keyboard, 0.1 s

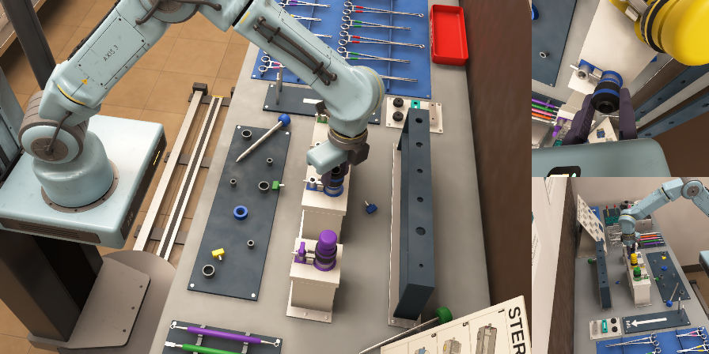R 144 756 634, 1 100 -1, 81 0 59, 34. Base. Camera 917, 0 77 63, 100 0 0

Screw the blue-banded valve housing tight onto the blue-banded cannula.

> d1 s3 e12 x34
